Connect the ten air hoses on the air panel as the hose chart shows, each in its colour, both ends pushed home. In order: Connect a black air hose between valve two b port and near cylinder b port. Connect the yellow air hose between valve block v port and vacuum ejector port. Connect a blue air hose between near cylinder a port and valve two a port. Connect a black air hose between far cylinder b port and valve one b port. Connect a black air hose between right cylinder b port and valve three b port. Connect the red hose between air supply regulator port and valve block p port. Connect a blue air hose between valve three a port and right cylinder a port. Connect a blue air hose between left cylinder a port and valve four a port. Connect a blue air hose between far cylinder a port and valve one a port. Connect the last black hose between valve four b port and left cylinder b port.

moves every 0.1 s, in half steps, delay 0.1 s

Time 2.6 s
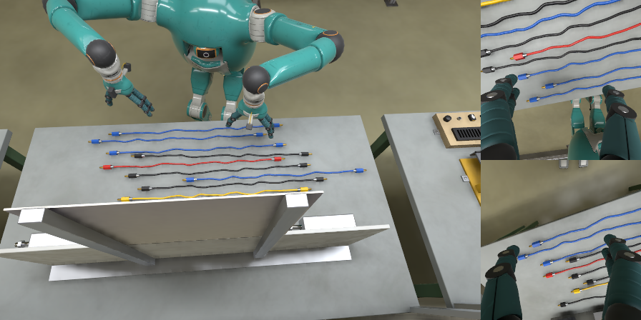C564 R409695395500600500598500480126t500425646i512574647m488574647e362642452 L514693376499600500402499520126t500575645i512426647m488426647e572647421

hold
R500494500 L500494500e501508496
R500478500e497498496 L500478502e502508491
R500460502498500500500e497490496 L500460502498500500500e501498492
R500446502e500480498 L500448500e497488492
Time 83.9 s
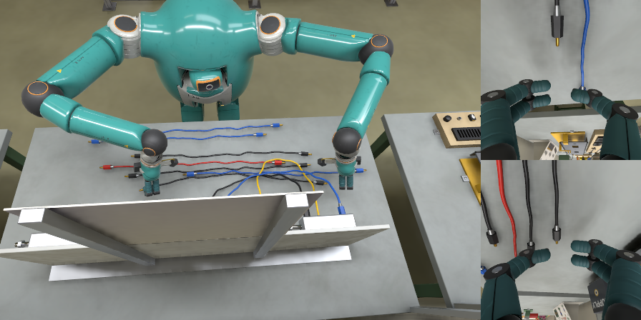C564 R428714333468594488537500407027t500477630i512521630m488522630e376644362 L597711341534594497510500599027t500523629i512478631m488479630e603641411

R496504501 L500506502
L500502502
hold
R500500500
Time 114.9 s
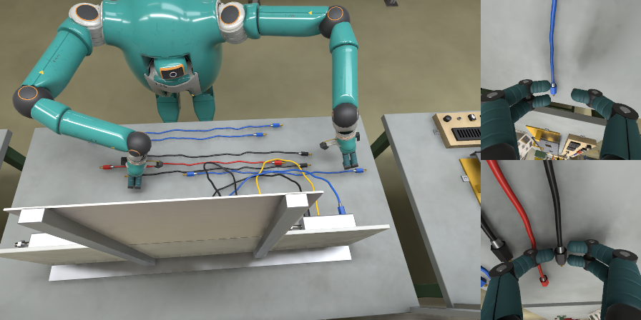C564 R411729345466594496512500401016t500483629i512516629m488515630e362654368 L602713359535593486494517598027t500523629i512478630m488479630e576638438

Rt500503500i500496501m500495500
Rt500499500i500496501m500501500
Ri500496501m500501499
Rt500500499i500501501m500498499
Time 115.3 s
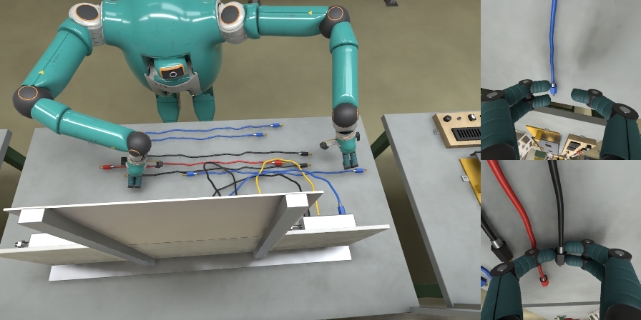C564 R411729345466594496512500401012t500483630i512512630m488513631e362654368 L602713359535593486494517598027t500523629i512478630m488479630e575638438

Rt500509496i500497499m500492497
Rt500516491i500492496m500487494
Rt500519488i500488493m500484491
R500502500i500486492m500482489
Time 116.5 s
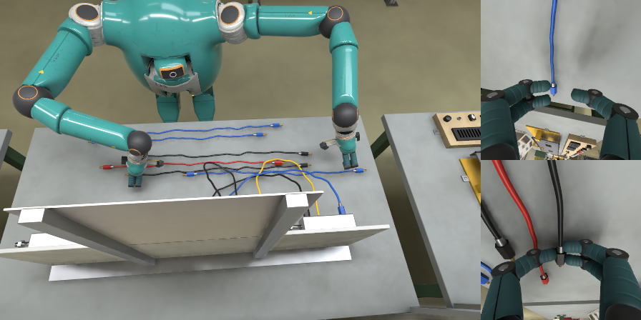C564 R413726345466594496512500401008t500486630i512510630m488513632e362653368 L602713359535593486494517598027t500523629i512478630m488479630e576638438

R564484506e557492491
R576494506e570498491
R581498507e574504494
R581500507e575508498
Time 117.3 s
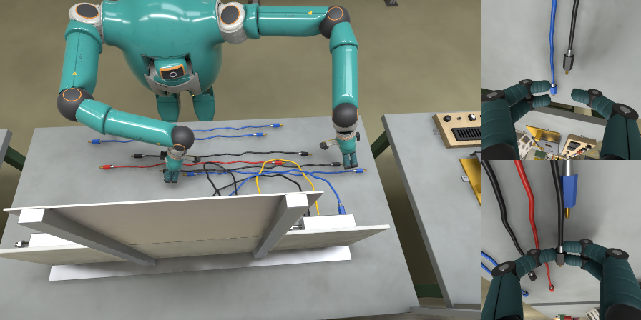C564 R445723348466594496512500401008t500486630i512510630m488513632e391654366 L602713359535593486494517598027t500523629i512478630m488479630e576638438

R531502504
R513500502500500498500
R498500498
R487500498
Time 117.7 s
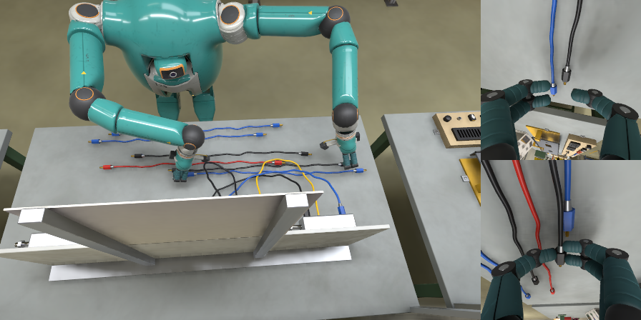C564 R450723348466594496512500401008t500486630i512510630m488513632e399655368 L602713359535593486494517598027t500523629i512478630m488479630e576638438

hold
R496500499
hold
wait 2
L500508500
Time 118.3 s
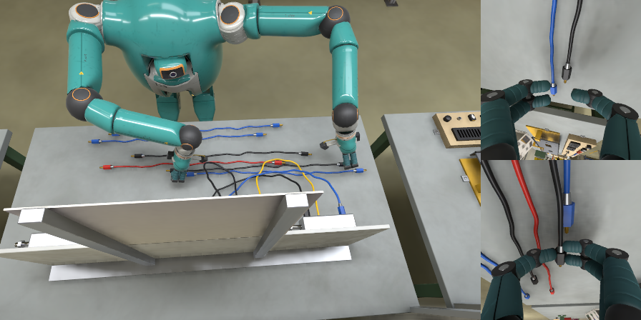C564 R449724348466594496512500401008t500486630i512510630m488513632e397655367 L602713359535593486494517598027t500523629i512478630m488479630e576638438

L500516502500502500500
L499532504500504500500
L499544506
L499548504500502500500
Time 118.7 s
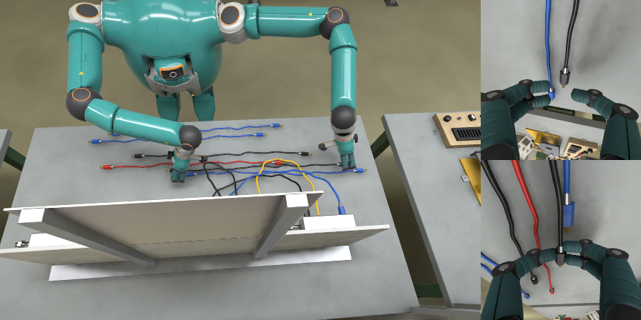C564 R449724348466594496512500401008t500486630i512510630m488513632e397655367 L602718360535593486495517598027t500523629i512478630m488479630e576639438

L499544504500502500500
L500534502
L500522500
L500510498
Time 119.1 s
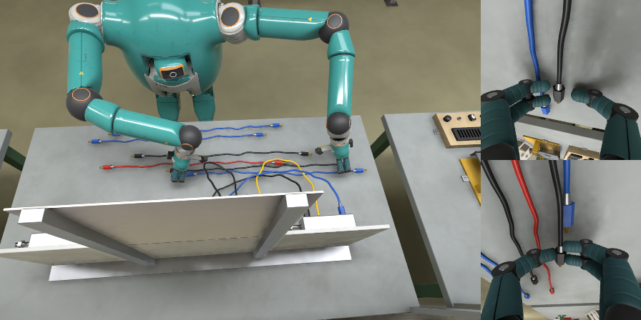C564 R449724348466594496512500401008t500486630i512510630m488513632e397655367 L602727360535592485496517598027t500523629i512478630m488479630e576642436

L499506496
hold
L499506496
Lt500500502
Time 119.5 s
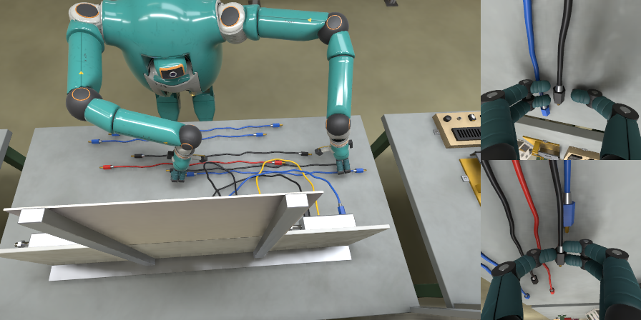C564 R449723348466594496512500401008t500486630i512510630m488513632e397655367 L602727360535592486496517598027t500522628i512478630m488479630e576642436

hold
Lt500496502i500504501m500504501
Lt500496501m500505500
Li500505500m500505500
Lt500498501i500505500m500505500
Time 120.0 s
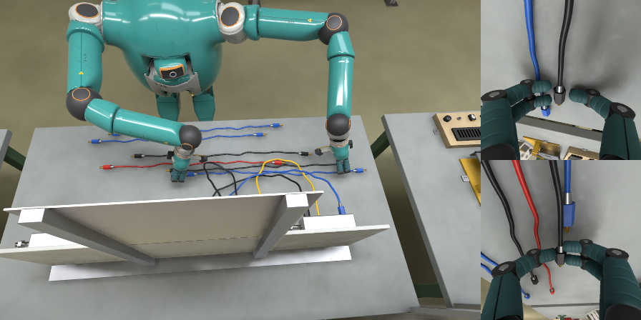C564 R449724348466594496512500401008t500486630i512510630m488513632e397655367 L602727360535592486496517599021t500519629i512480631m488481631e576643436

Li500505500m500505500
Lt500498501i500505500m500505500
Lt500498501i500505500m500505500
R500500500 Lt500502501i500505500m500500499
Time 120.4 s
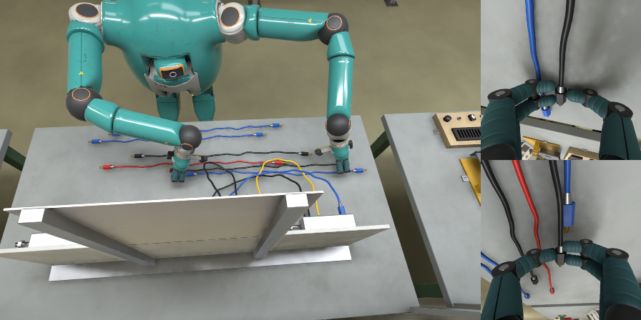C564 R449724348466594496512500401008t500486630i512510630m488513632e397655367 L602727360535592485496517598013t500516629i512486631m488486631e576643435

Li500505500m500500499
Lt500497499i500502499m500504498
Lt500489495i500507496m500510496
Lt500483489i500512492m500515492
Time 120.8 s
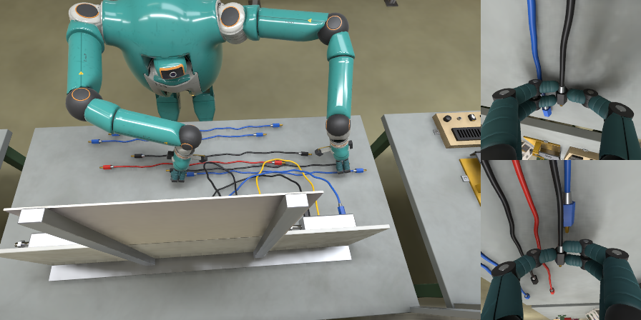C564 R449724348466594496512500401008t500486630i512510630m488513632e397655367 L602727359535592485496517598011t500517629i512489630m488487630e576643435

Lt500482488i500514491m500517490
Li500514491m500518490
hold
hold
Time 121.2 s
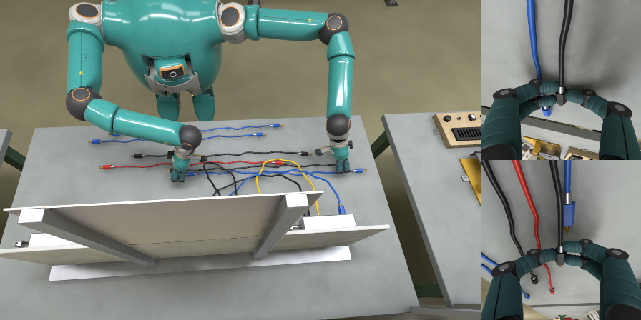C564 R448723348466594496512500401008t500486630i512510630m488513632e397655367 L602727359535592485496518598009t500515628i512490630m488487631e576643436

R502490500 L498496502t500482489i500514492
R504478499500498500500 L496484503500502502500
R511464502500490500500 L492464501500508500500t500483489m500518490
R517456505500482500500 L486450503502516498500t500486492i500512493m500515492
R524458508500474500500 L482450501502526498500t500487492
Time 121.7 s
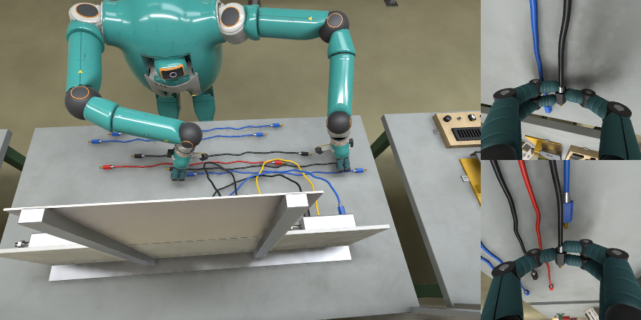C564 R450719348466594495515500401008t500486630i512510630m488512632e397652367 L601724360535592484499517598009t500514629i512490630m488487631e576641437

R528464509500468500500 L478456502504532497500i500511493
R528472509500464500500 L476462504504536497500
R528474509500462500500 L476466504504538497500
R528478511500462500500 L478468504504536499500
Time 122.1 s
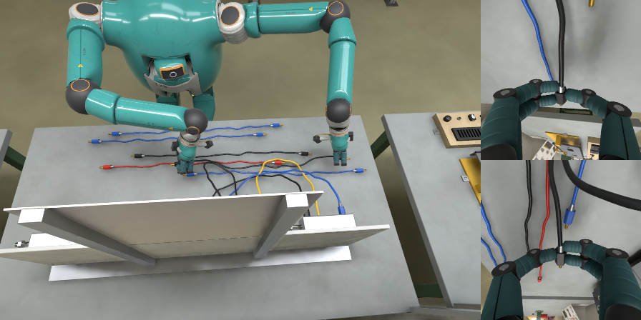C564 R455711350468594487537500407008t500486630i512510630m488512632e400647368 L596714360532592478522515596009t500514629i512490631m488487632e576637444

R530476509500462500500e513480506 L478468504504536499500t500486491i500512493m500516491
R528476507500464500500e511476506 L476468504504536497500t500486492m500515492
R524476508500464500500 L474468505504538497500
R521478506500462500500 L471466507504538497500
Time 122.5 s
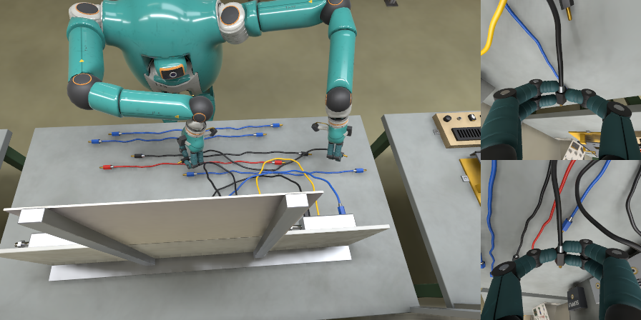C564 R462706351473594479562500421008t500486630i512510630m488512632e403643369 L591707361527592473548512587009t500514629i512490631m488487632e576634449

R517478503500462500500 L465464509504536497500
R508476499500464500500 L455460510504536497500
R495474495502464498500 L445458510504534497500
R468478483502470498500 L427456512504528497500
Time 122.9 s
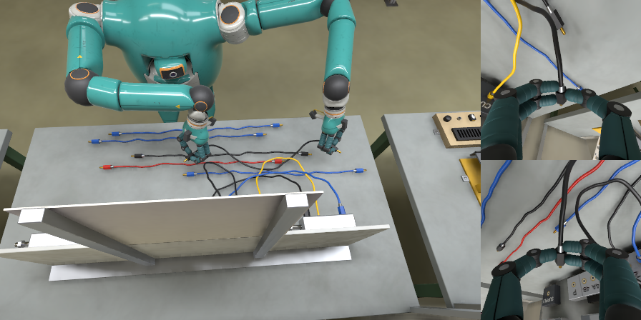C564 R465701352480594473581501442008t500486630i512510630m488512632e402640370 L583699363521592468570508570009t500514629i512490631m488487632e575631454

R442482472500478500500 L409458513504520499500
R429482468500482500500e421484492 L399466504502516500500
R427482469500484500500 L396476497502514500500t500484490i500513492m500516490
R431482470500488500500 L394482489502512500500t500485491m500516491
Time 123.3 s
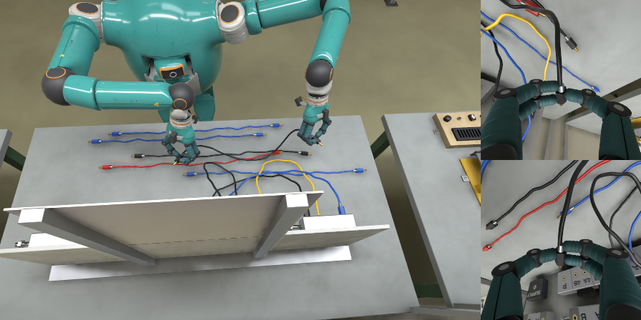C564 R455696347486594470591500458008t500486630i512510630m488512632e388637368 L564690365517593466582506557009t500514629i512490631m488487632e575630455

R437484469500488502500 L395486485502512500500t500486492i500512493m500515492
R437484469500488502500 L397488480502512500500e493504430
R433484470500488500500 L394488479502512500500
R431482470500488500500 L392488479502512500500
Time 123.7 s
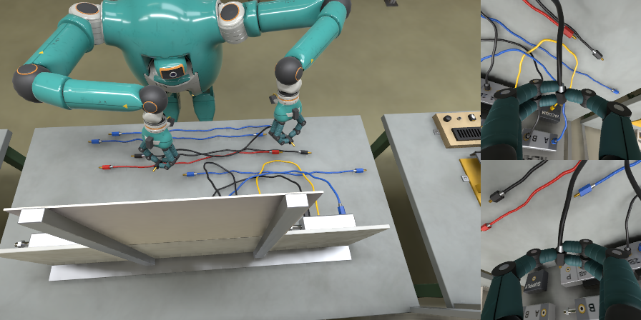C564 R441692340489594469595501468008t500486630i512510630m488512632e373635368 L541687362514593466587505549009t500514629i512490631m488487632e575632443

R433482470500486500500 L395492481502512502500
R433482470500486500500 L395490481500514502500
R433482470500488500500e439490521 L395488481502514500500
R433480470500488500500 L394488479502512500500
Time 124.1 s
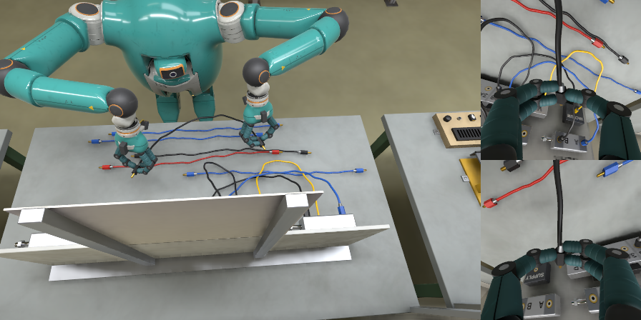C564 R426689334493595468597500477008t500486630i512510630m488512632e358635371 L518684357511593466591504541009t500514629i512490631m488487632e569632424

R433480470500486500500 L394490479502512500500
R433482470500486502500 L395490481500512500500e436494418
R433484470498488500500 L396490479500514500500e429488426
R433484468498488500500 L399496472502514500500
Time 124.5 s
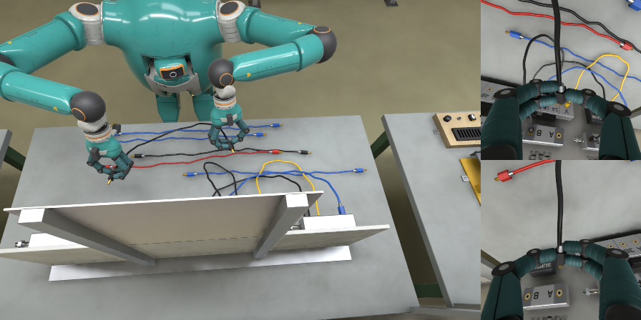C564 R411684327496595468599500488008t500486630i512510630m488512632e346633377 L495682353509594466595503532009t500514629i512490631m488487632e557632404

R431488466500486500500 L403506461502514500500
R432488462500486500500 L416520444500514500500
R434492461500486500500 L432534429500516500500t500485491i500513492m500516491
R442494462500488500500 L452546419500514500500
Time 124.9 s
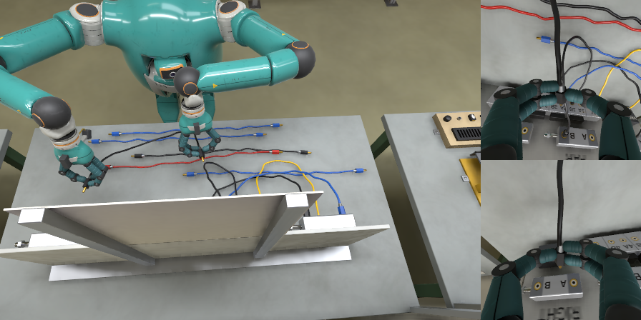C564 R397682319499595467600500498008t500486630i512510630m488512632e336634382 L474683344506594466597502522009t500514629i512490631m488487632e540633389

R449498465500490502500 L470554414500514500500t500483489i500514491m500517489
R453502466498490502500e489500508 L477560411500514500500t500482488i500516490m500519488
R455502466498490500500 L479560410500512500500t500481487i500516489
R459502465500492500500 L480560414500512500500
